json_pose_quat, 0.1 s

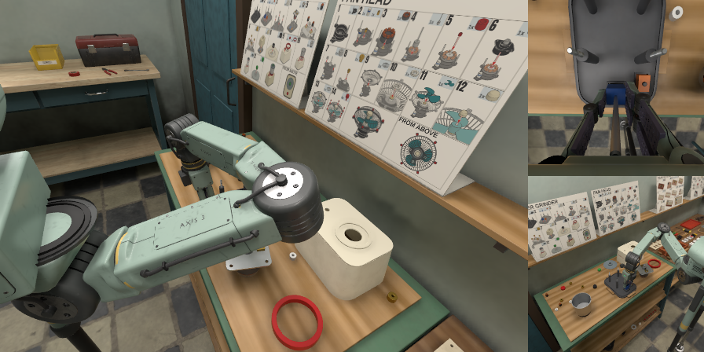R 515 237 84, 15 0 -99, 0 -100 0, 29. Base. Camera 364 -359 615, 40 71 -58, 88 -48 3
{"arm": {"position": [0.515, 0.237, 0.084], "rotation": [0.002, -0.997, 0.000, -0.073], "gripper": 0.029}, "base": [0.000, 0.000, 0.000]}

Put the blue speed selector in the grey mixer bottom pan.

{"arm": {"position": [0.515, 0.236, 0.078], "gripper": 0.020}}
